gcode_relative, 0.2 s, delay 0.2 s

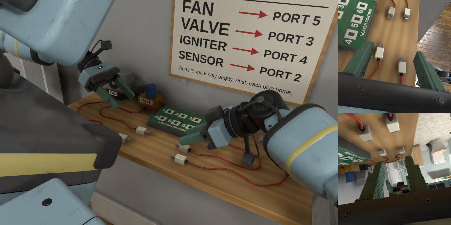R 488 -71 80, -19 80 -58, -97 -23 0, 33. L 461 146 113, 19 -80 -57, -97 -23 0, 64. Base. Camera 63 -359 433, 67 56 -49, 66 -75 5

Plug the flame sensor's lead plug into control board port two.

T1 G91 G1 X-1.0 Y0.4 Z-18.2
